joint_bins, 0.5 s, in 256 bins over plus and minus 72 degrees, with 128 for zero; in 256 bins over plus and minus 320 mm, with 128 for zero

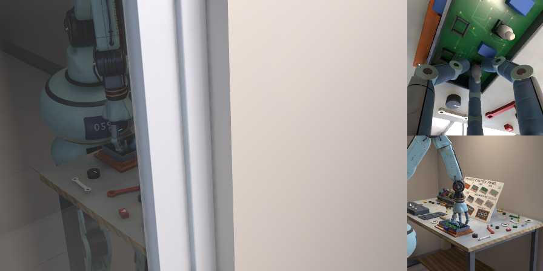R joints 10 18 134 16 17 -37, 329 -47 45, 6 4 -100, 97 22 7, 20, tips 0 -18 146, 16 9 146, -16 8 147. Torso joints 251. Base. Camera 1956 -633 905, -80 41 -44, 47 88 -4

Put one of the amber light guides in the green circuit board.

127 121 128 122 135 135 43 128 128 128 128 128 128 128 128 128 128 128 128 128
